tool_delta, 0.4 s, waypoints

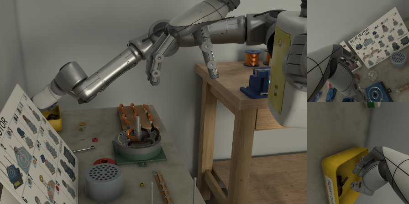R -405 500 1233, -27 62 74, -80 28 -52, 20, tips 16 32 134, 26 69 136, 7 69 135, -11 43 71. L 60 191 669, 0 100 0, 97 0 24, 104, tips 9 10 133, 25 -112 135, 6 -113 135, -11 -113 131. Base. Camera 566, 0 35 94, 100 0 0

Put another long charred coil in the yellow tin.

R507483470493505491498t500501500i500498500m499499500r500500500 L500499500500500500500 B500500500
